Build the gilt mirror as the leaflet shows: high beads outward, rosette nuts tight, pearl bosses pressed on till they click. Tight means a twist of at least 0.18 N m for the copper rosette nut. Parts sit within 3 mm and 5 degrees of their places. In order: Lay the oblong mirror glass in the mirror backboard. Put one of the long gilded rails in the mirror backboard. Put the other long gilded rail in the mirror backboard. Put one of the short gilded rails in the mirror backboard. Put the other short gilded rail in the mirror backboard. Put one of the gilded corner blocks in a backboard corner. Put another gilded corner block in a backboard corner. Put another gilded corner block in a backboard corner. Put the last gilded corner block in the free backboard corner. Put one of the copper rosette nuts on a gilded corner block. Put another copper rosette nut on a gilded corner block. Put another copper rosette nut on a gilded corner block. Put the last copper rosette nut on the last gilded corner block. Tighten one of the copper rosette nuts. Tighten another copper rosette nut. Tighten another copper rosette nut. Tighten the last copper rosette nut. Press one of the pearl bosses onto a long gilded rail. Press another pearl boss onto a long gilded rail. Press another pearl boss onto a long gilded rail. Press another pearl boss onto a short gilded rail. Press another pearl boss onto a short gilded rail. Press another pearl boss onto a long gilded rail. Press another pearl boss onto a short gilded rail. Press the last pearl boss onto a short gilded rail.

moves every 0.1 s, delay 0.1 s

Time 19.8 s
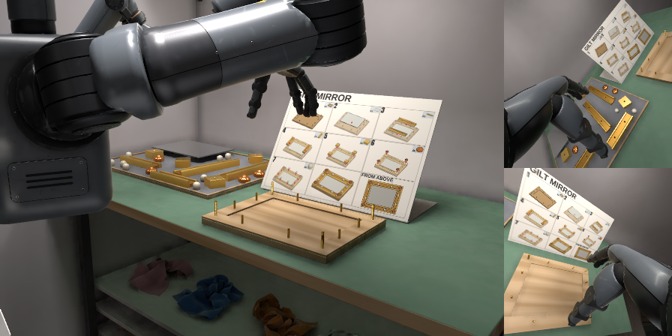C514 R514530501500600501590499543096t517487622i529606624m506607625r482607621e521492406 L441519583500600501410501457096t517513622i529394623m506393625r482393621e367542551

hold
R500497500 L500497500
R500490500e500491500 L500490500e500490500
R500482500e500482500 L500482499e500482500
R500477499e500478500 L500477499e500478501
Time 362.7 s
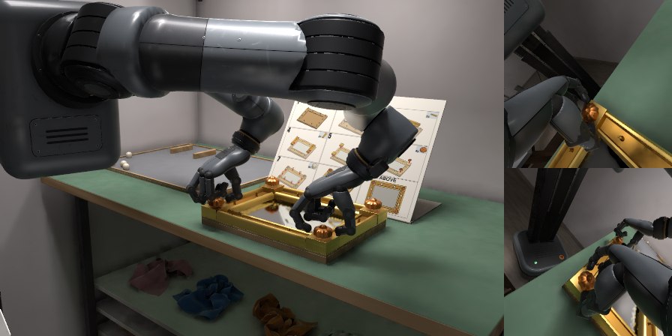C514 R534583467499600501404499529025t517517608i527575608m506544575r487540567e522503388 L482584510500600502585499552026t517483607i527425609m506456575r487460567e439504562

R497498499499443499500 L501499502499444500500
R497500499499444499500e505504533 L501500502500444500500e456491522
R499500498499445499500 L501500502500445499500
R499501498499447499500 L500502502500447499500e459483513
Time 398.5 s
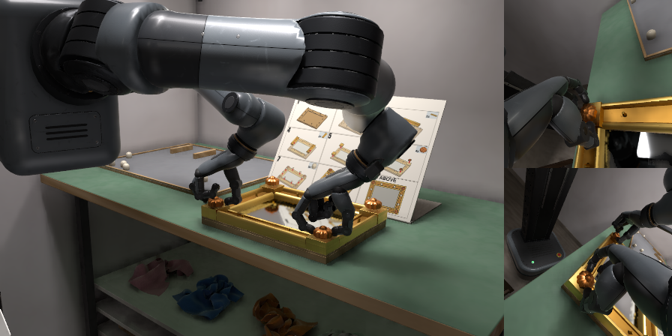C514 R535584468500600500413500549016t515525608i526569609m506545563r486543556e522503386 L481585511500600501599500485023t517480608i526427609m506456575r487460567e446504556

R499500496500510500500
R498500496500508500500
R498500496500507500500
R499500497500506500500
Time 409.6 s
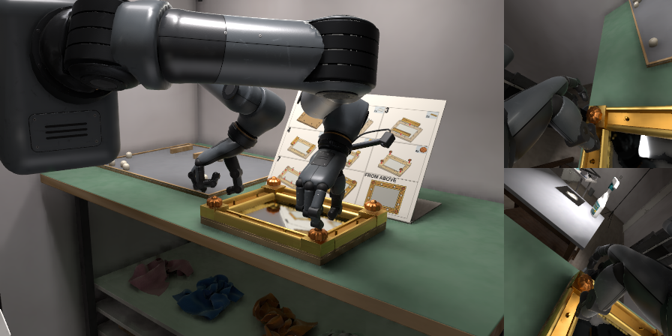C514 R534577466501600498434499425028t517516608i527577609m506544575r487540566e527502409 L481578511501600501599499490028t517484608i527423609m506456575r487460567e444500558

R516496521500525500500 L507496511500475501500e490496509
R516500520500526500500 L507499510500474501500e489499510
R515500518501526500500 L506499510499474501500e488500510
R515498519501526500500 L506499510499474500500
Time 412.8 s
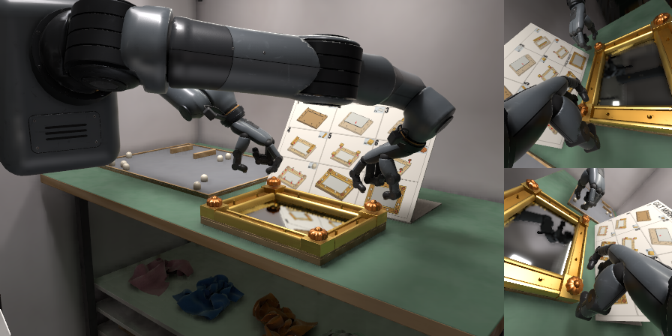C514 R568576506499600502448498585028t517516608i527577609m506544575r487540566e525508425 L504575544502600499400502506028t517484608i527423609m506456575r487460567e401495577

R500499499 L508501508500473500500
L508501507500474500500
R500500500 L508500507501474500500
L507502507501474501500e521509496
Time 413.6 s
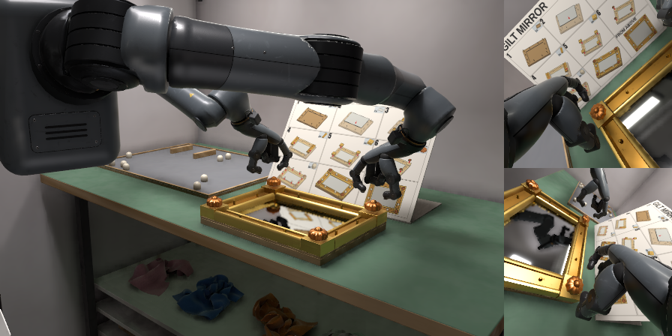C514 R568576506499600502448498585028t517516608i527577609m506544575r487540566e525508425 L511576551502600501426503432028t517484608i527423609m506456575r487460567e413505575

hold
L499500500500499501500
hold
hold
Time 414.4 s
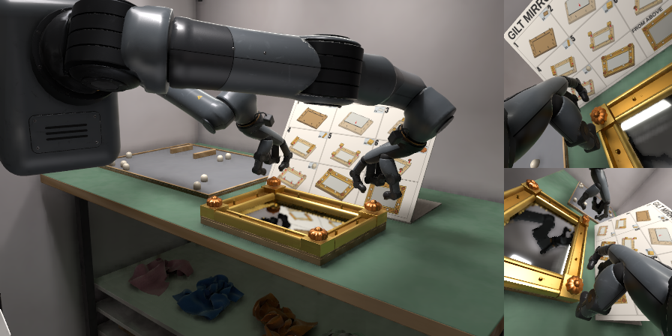C514 R568576506499600502448498585028t517516608i527577609m506544575r487540566e525508425 L512577552501600501436502423028t517484608i527423609m506456575r487460567e417509573

L500500501e489540493
R500500500 L500500501500500499500e491541489
Le492541486
Le494541482
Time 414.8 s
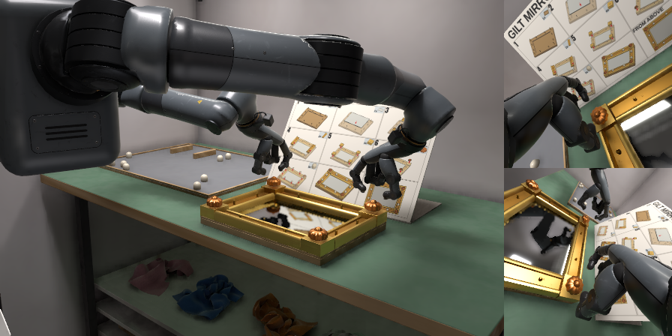C514 R568576506499600502448498585028t517516608i527577609m506544575r487540566e525508425 L512577552502600501436502423028t517484608i527423609m506456575r487460567e412526570

L499500501e495541478
Le497540475
L500501500500499500500e499538471
L500501501e501536467
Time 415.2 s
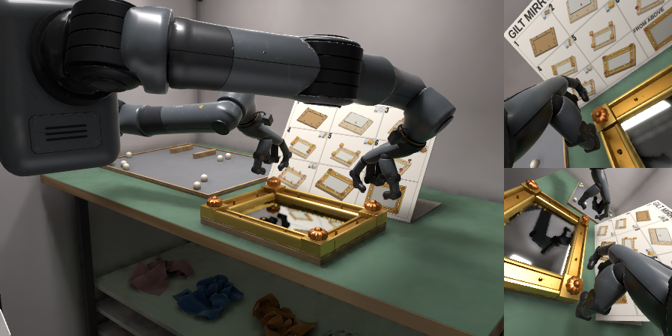C514 R568576506499600502448498585028t517516608i527577609m506544575r487540566e525508425 L512577552502600501436502423028t517484608i527423609m506456575r487460567e410544561

Le502533465
Le502523473
hold
hold
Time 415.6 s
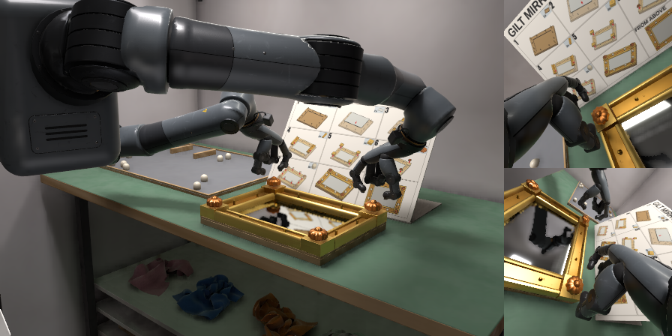C514 R568576506499600502448498585028t517516608i527577609m506544575r487540566e525508425 L512577552502600501436502423028t517484608i527423609m506456575r487460567e410558547

R500500500
hold
hold
Re499508497
Re498517495
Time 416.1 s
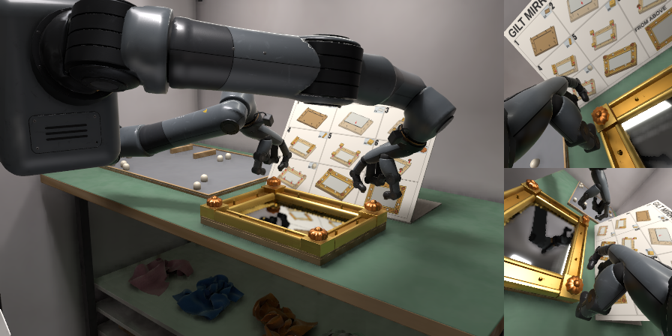C514 R568576506499600502448498585028t517516608i527577609m506544575r487540566e525508425 L512577552502600501436502423028t517484608i527423609m506456575r487460567e410558547

R499500500e497520495
Re496521497
Re495521500
R500500501e494520503
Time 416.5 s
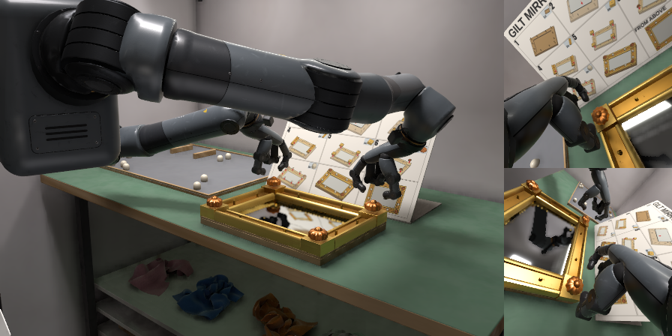C514 R568576506499600502448498585028t517516608i527577609m506544575r487540566e524516423 L512577552502600501436502423028t517484608i527423609m506456575r487460567e410558547

Re493520504
R500500500e492520505
R500499500e491519507
Re491518510
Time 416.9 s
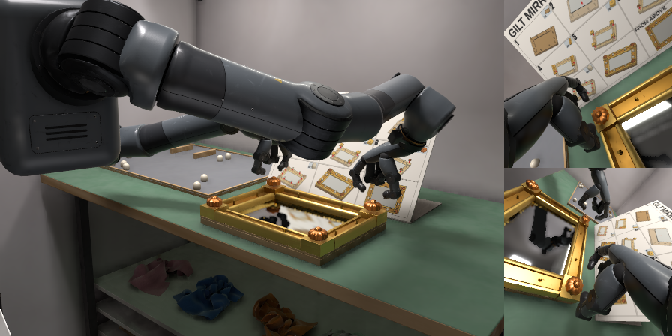C514 R568576506499600502448498585028t517516608i527577609m506544575r487540566e521525425 L512577552502600501436502423028t517484608i527423609m506456575r487460567e410558547

Re490517512
R500500500e492512510
Re496505505
hold
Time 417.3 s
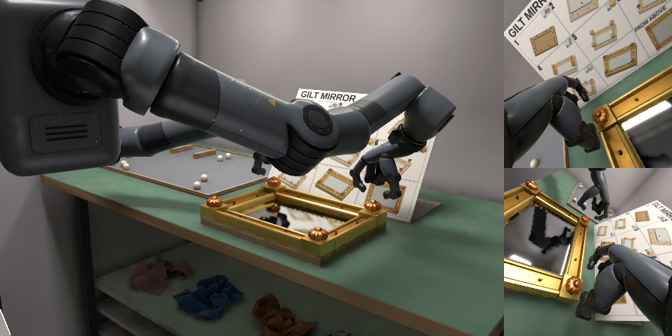C514 R568576506499600502448498585028t517516608i527577609m506544575r487540566e517532429 L512577552502600501436502423028t517484608i527423609m506456575r487460567e410558547

hold
R499501497 L501502497
R499503495 L502504495501501500500
R499504493 L504504494
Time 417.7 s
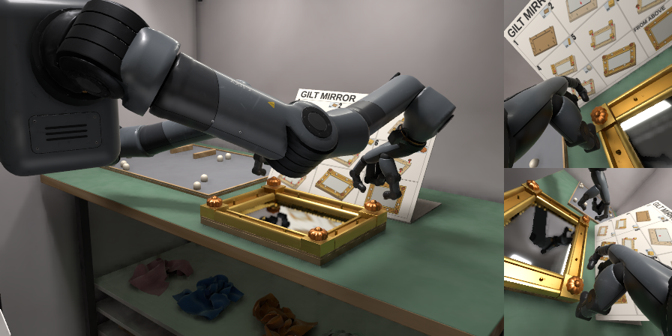C514 R568577505499600502448498585028t517516608i527577609m506544575r487540566e517532429 L513578551502600502436502423028t517484608i527423609m506456575r487460567e410558547

R498504493 L503504495500501500500
R498503493 L502507496500501500500
R498504494 L500510499
R499507497 L500509500
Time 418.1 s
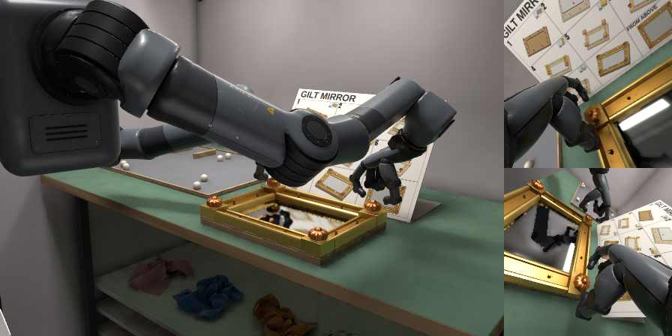C514 R567578502499600502448498585028t517516608i527577609m506544575r487540566e517535426 L514580549502600502435503424028t517484608i527423609m506456575r487460567e411559546

R500510499 L499507501
R500510500 L500505500
R500507500 L500503500
R499504500
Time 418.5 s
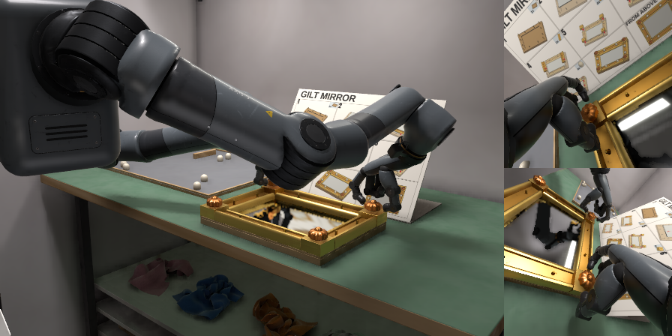C514 R567582502499600502448498585028t517516608i527577609m506544575r487540566e516536426 L514583550502600502435503424028t517484608i527423609m506456575r487460567e410559545

R499503500
R500501500
R501500499 L500500500
hold
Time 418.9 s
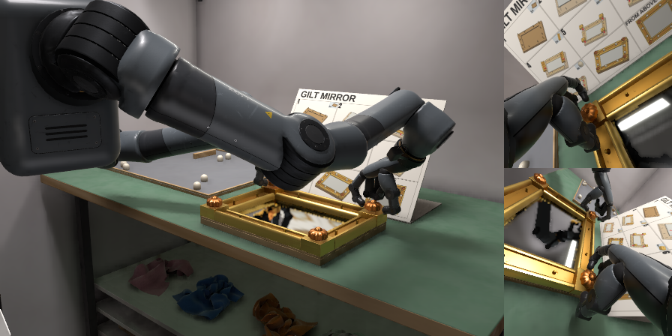C514 R567583502499600502448498585028t517516608i527577609m506544575r487540566e516536426 L514583550502600502435503424028t517484608i527423609m506456575r487460567e410560545

hold
Rt500503500i500497500 Lt501497500i500503500
R500500499t500508500i499492500 Lt500492500i499508500
Rt500512500i499488500 Lt500488500i499512500
R500500499501502500500t500507500i500499500 L501500500500502500500t500493500i500505500
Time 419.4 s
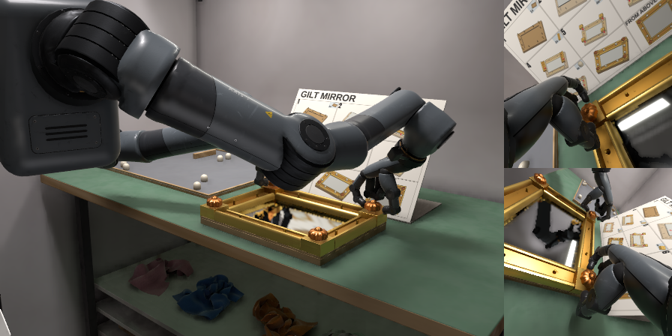C514 R567583502499600502448498585024t517519608i526574609m506544575r487540566e516536426 L514583550502600502435503424023t517481608i526426609m506456575r487460567e410560545

R501500498501511500500t500499499i500498498m500500499r500500499 L501500500500510500500t501498499i500503498m500500499r500500499
R502500498500521500500t501503498i500492496m500500497r500500497 L501500500500521500500t501492497i499509495m500500497r500500497
R502501498499534500500t502510496i499485493 L502500500500534500500t502485494i499514492
R502500497499545500500t501511496i499485493m500500497r500500497 L502500500500545500500i499513494m500500497r500500497
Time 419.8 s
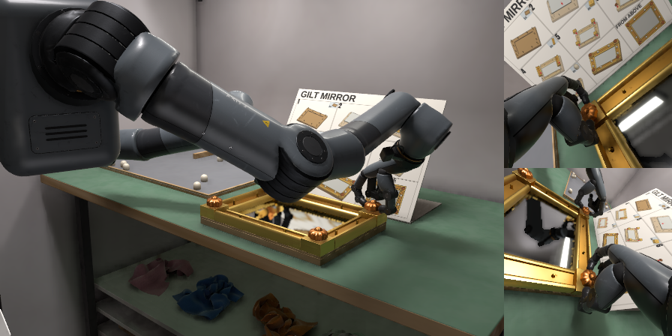C514 R567583502499600502462497593017t517525607i526572609m506544574r487540565e514541421 L514584550501600502423502436017t517477607i526431608m506456573r487460566e407558548

R502500496500550500500t501514496i498483493m500500497r500500497 L502499500500550500500t503482494i499516493m500500497r500500497
R503500496501551500500m500500497r500500497 L502499500500550499500t503483494m500500497r500500497
R503499495501551500500t502513496m500500497r500500497e474525495 L502500500500550499500m500500497r500500497
R503500495500551500500m500500497r500500497 L503500499500550500500m500500497r500500497
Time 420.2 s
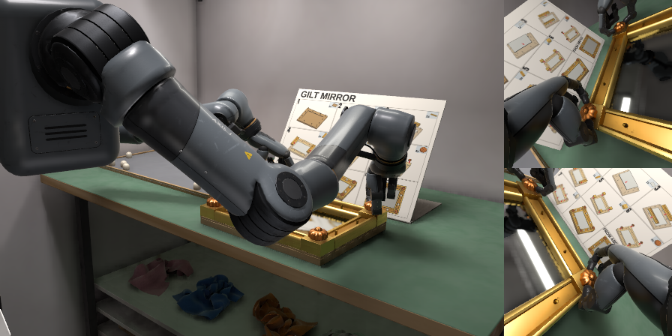C514 R567584501499600502542498591014t517527607i526570608m506544569r487540561e502556410 L514584550501600501401501512016t516476607i526431608m506456569r487460561e402546561

R503500495500551500500m500500497 L503500499500550500500
R502501495500551500500m500500497r500501498 L502500498500550500500m500500497r500499498
R502501495500551500500 L502500498500550501500
R502501495499551500500t501514495m500501498r500501499 L501500497500551501500
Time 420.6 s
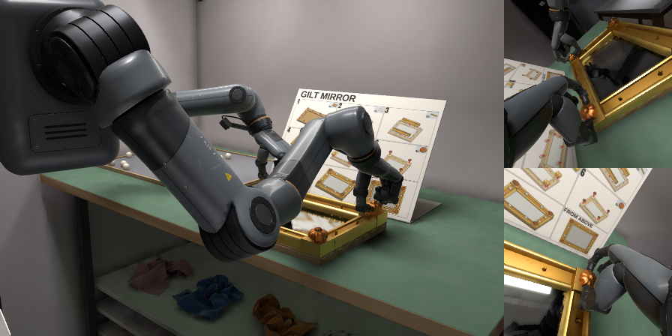C514 R566584500500600503589499545014t518526607i526570608m506544566r487541558e495561416 L515584550502600501429500571015t516475607i526431608m506456566r487459559e411538564

R501501496498551500500e501492534 L501500497500551501500m500499498r500499499
R500501496498551500500i499485494r500501499e513483531 L500500496500551501500
R500501496499552500500e510479537 L500500496501550501500
R500501495499548500500e502479542 L500500496501547501500
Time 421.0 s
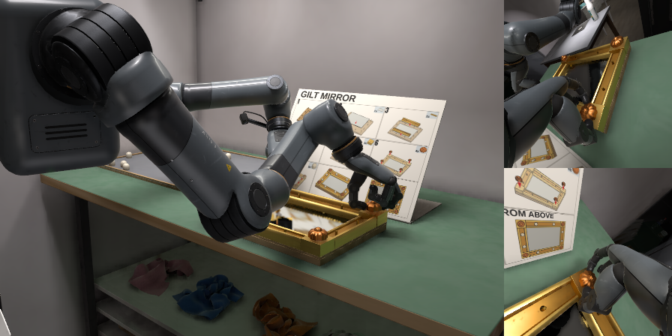C514 R566584500501600502592500462015t517524607i526568608m506545564r487542557e496556436 L515584550501600501508499600016t516476607i526432608m506455563r487458557e438528556

R500501495499530500500e500486527 L500500497500529501500
L500500498501510501500
hold
L499500498
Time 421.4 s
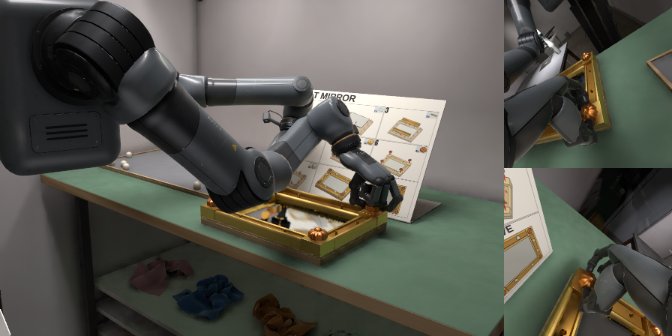C514 R566584500502600502573500432015t516524607i526567608m506545564r486542556e495552443 L515583549500600501542499591016t516476607i526432608m506455563r487458557e445525551

hold
Ri499487494
R501501496t502511497i499490496 Lt503487496i499512495
R501500497t501504499i500496499 L500500498t501496499i500504499
R500499497499499500500t500499500i500501500 L501499497501499501500t500501500i500499500
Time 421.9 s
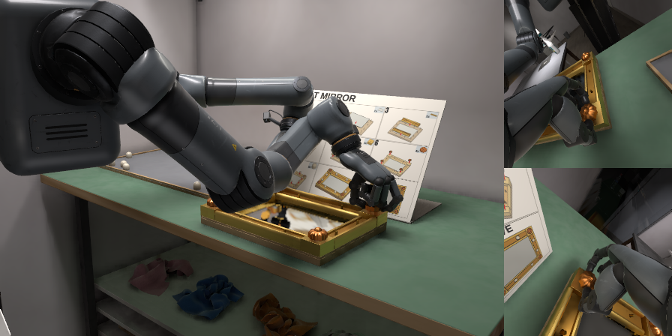C514 R566584500502600501573500432016t516524607i526567608m506545564r486542556e495552443 L515583549500600501542499591016t516476607i526432608m506455563r487458557e445525551

R501499497499490500500t500499500 L501499497500490501500t500502500
R502499498500479500500t500498500i500501500 L501499499500479500500t500502500i500498500
R502498498500466500500t499498500i500502500 L500498501501466499500t500502500i500498500
R502498498500455500500t499495501i500505500m500500502r500499502 L499498502500455500500t500505501i500495500m500501502r500501501
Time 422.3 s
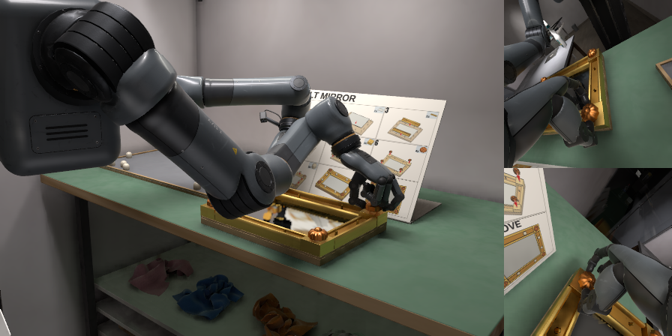C514 R566584500502600501583499444019t517522608i526569609m506545564r486542556e496554439 L516583549499600501527499596019t515478608i526430609m506455563r487458557e442526553

R502499499500450500500t500495500i501505500m500499505r500499505e506510451 L498499502499450500500t501505500m500501506r500501505
R502499500501449500500m500500506r500499505 L498499503500449499500t502504499r500501505
R501499501501449500500t501500499m500500506r500499506 L499499503500449499500t501500499m500500506r500501506
R501499501500449500500m500500505r500499505 L498500502499449499500t501499500m500500506r500501505
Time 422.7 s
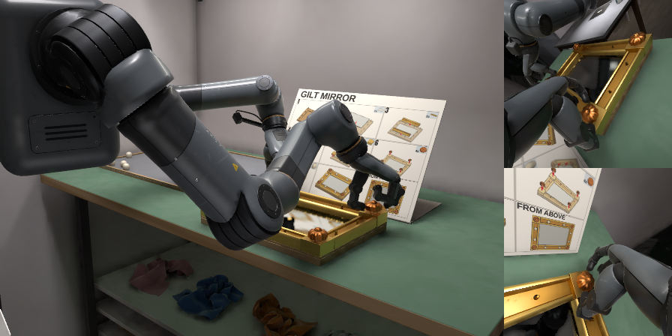C514 R567583500502600501599498512027t516516608i526574609m506544568r487541561e498558419 L516583549499600502457498590026t516483608i526426609m506456568r487459561e421535563

R501499501500449500500m500499504r500499504 L498501502500450499500m500500505
R501500501501449501500 L498501502500450499500r500500502
R502500501501449501500r500500501 L499500501500450499500
R502499501501449500500m500500501 L498500500500450499500m500500501e489528482
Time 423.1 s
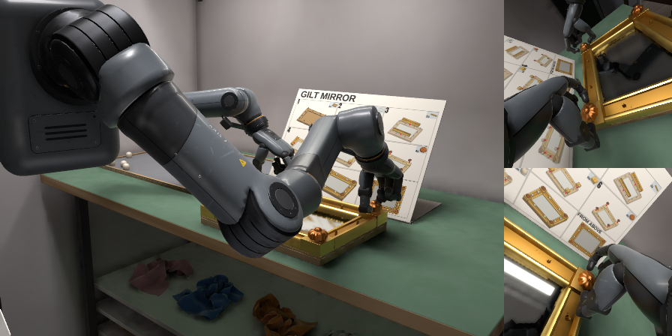C514 R567583500501600501562499578025t517517608i527575609m506544574r487540566e504553407 L515583550500600501406500535026t517483608i527425609m506456574r487460566e404541565

R501499501501449500500 L498500499501449499500
R500499502501450501500 L498500499501449499500
R500500502501450501500 L499502499501449499500
R499501502501453501500 L499503499501453500500
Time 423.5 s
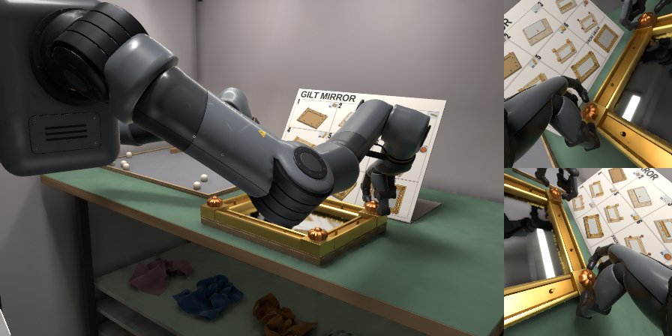C514 R568583501500600501491499600025t517517608i527575609m506544575r487540566e514542411 L514583550501600501408502460025t517483608i527425609m506456575r487460566e403553555

R499499502501470501500 L499502499501471500500
L500501499501490500500
R498499500500498500500
hold
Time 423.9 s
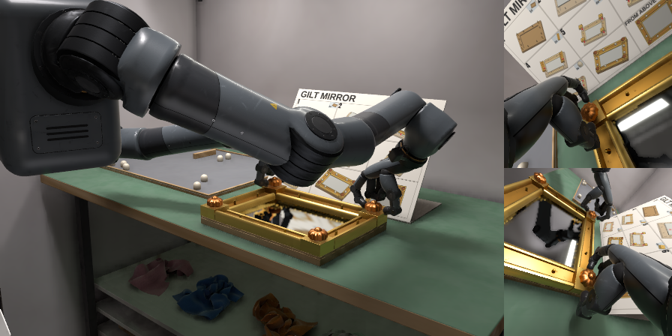C514 R568584502499600502448498585026t517517608i527575609m506544575r487540566e518534423 L514584550502600502435503424025t517483608i527425609m506456575r487460566e410558547

hold
hold
hold
hold
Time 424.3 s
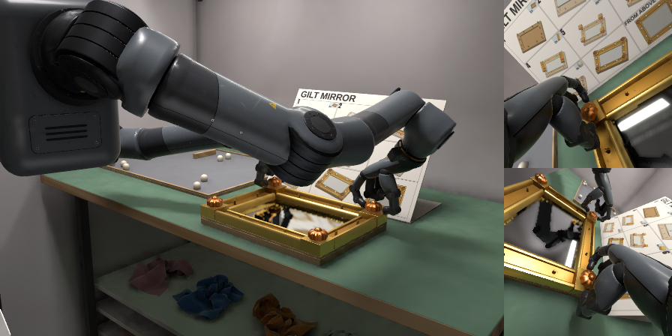C514 R567584502499600502448498585026t517517608i527575609m506544575r487540566e518534423 L514584549502600502435503424025t517483608i527425609m506456575r487460566e410558547

R500500501 L500499501
L500500501
hold
hold
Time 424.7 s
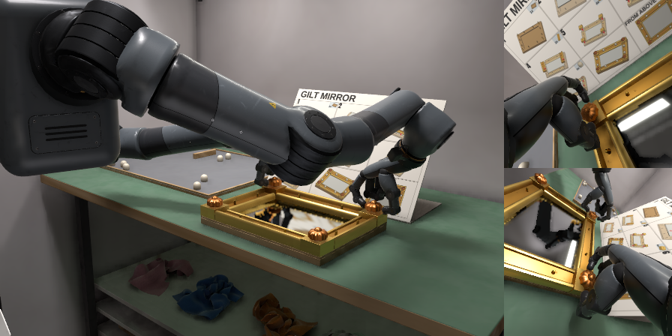C514 R567584502499600502448498585026t517517608i527575609m506544575r487540566e518534423 L514584550502600502435503424025t517483608i527425609m506456575r487460566e410558548

hold
R500499499t500506500i499495500 Lt500494500i499505500
Rt500511500i499489500 L500499500t500489500i499511500
Rt501504499i500497499m500500499 Lt500496499i500503499m500500499
R500500499499502500500t501506498i500493497m500500497r500500498 L500499500500501501500t501492497i500507496m500500497r500500497
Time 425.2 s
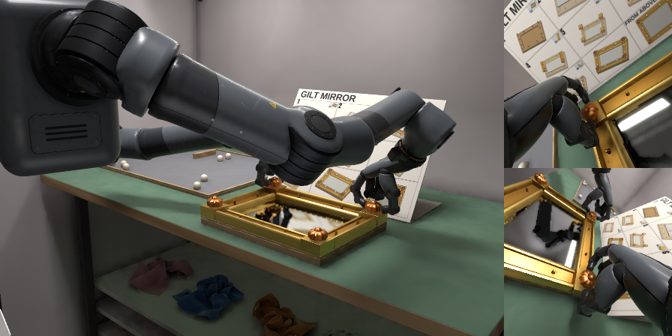C514 R567583502499600502448498585018t517522608i526571609m506544575r487540566e518534423 L514584550502600502435503424019t517478608i526430609m506456575r487460566e410558548

R501500498500510500500t501512496i499488494r500500497 L500500500500510501500t502486495i499513493
R501500498500521500500t501513496i499486494m500500497r500500497 L501499500500521500500t502485495i499514494m500500497r500500497
R501500498500535500500t502515495i499484493m500500497r500500497 L502499500500534499500t502483495i499515494m500500497r500500497e481486521
R502500498500545500500i499483493m500500497r500500497 L502499500500545500500t503483494i499516493m500500497r500500497
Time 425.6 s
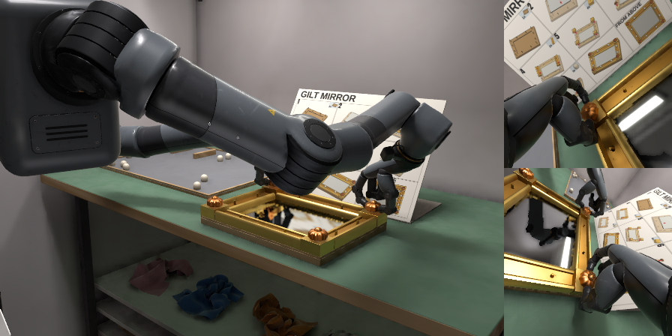C514 R567584502499600501462498593014t516526607i526570608m506544572r487540564e517537418 L514584550501600502424502436016t517476607i526430608m506456572r487460563e407557550

R502499497500549500500t503515495m500500497r500500497 L502499499500550500500m500500497r500500497
R501499497500550499500m500500497r500500497e480525479 L502500499500551500500m500500497r500500497
R501500497501550499500m500500497 L502500498500550500500
R501500498501551500500t503515494m500500497r500501498 L502500498499550500500m500500497r500499498
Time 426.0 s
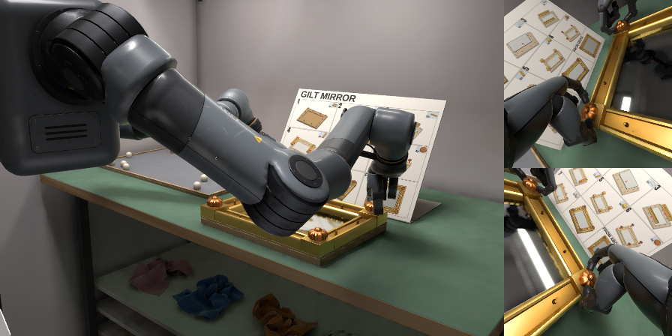C514 R567583501500600501533499595014t516526607i526569608m506544568r487540560e509547405 L515584550500600502400500502016t515475608i526430608m506456568r487460560e402546561

R501500498500551500500 L501500497499551500500
R501499498500550500500m500501498r500501498 L501500496499551500500
R500499497500550500500 L501500496499551500500i499517493m500499498r500499499
R500500498499551499500 L501500495500550500500
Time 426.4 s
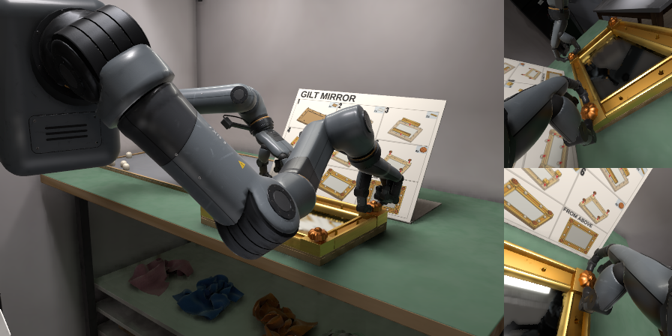C514 R567584500500600502589499545015t516525607i526568608m506544565r487541558e501556411 L516584550500600501429499571016t515475608i526430608m506456565r487459558e412535566

R500500498499551500500i499485493r500502499 L500500495500550500500
R499500498499550500500 L499500495500550501500
R499500498499550500500e497485549 L499501496501550501500
R499500498499547500500 L498500496501547501500
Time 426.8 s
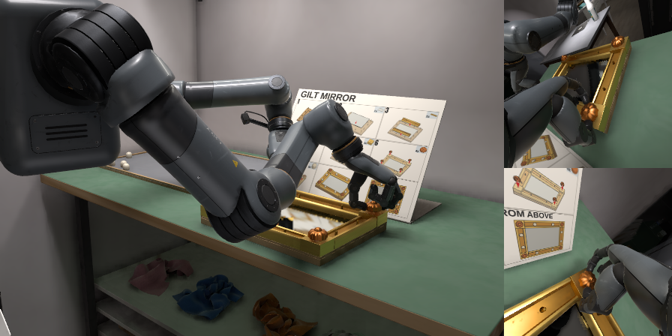C514 R566584500502600502595499470015t516524607i526567608m506545564r486543556e497557430 L516584549500600501498499600017t514476608i526432609m506455563r487458557e433529559

R499500498499529500500t504516494i499487494 L498500497500529501500
R500500498499510500500 Lt506482493r500499499
L499500499501501500500
hold
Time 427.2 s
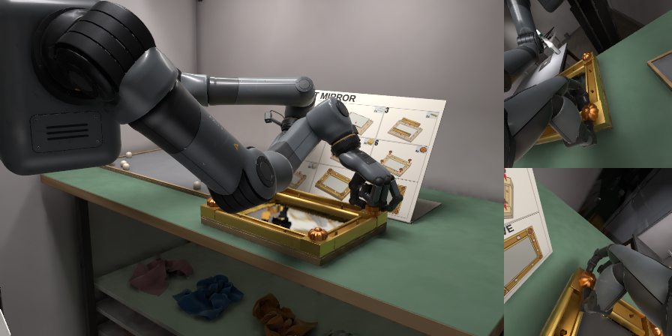C514 R566584500503600501573499432015t515525607i526568608m506545564r486543556e496552442 L516583549499600501542500591017t515477608i526432609m506455563r486458557e446524550

R500499499500500500500 L500499499500500500500
hold
hold
hold
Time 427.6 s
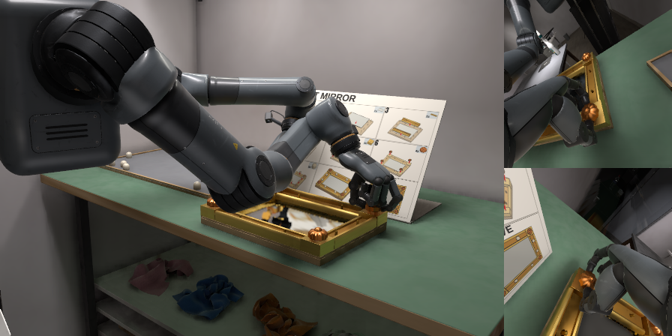C514 R566584500503600501573498431015t515525607i526568609m506545564r486543556e496552443 L516583549499600500543500590017t516477608i526432609m506455563r486457556e446523550

R500499499500500500500 L500499499500500500500
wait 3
Rt505515495i499487494 Lt505483494i499514493
Rt502507498i499494498 L499500499501499500500t502491497i499507497
R500499499500498501500t500499500i500499500 L498500500502497500500t500501500i500501500
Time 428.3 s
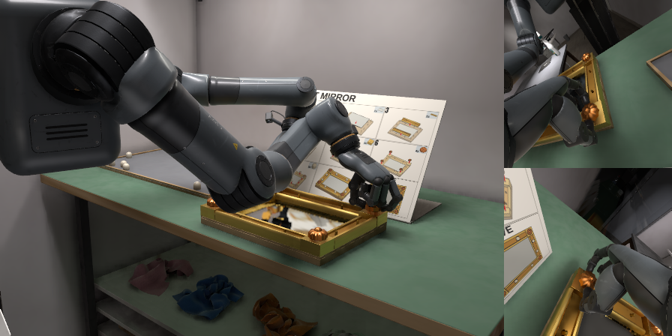C514 R566584500504600501573498431015t515525607i526568609m506545564r486543556e496552443 L516583549499600500543501590017t516477608i526432609m506455563r486457556e447523549

R500499498500489502500i500501500 L498500500502488500500i500499500
R501499497499479501500t500498500i500501500 L499499501501478500500t500502500i500498500
R502498498499466501500t500498500i500502500 L499499502501465500500t501502500i500497500
R503498498500455501500t499497499i500503499 L499499502501454500500t501503499i500496500
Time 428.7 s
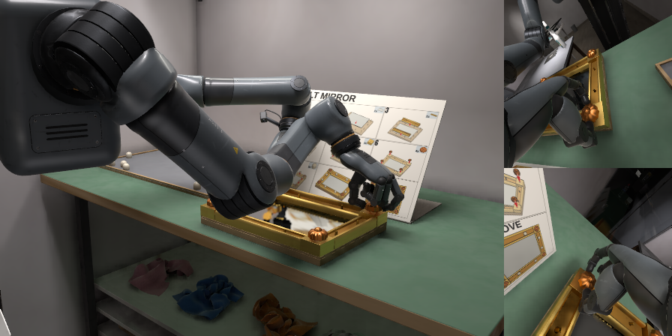C514 R566584500502600501583498444018t515522608i526569609m506545564r486543556e496554438 L516583549499600501528499596020t515479608i526431609m506455563r486457556e442525553

R502499498501450500500t500495500i500505500m500499504r500498504e507510450 L499499503500449499500t502505499i501495500m500501505r500502504e447517526
R501500499500449500500t501495500m500500506r500497506 L500499503500448499500t501503500m500502507r500501505
R501500500500448500500t502498500m500500506r500498507 L500500503500448499500t501501500m500501507r500501505
R502500501501448501500m500500506r500499506 L499500503500448499500m500500506r500501506
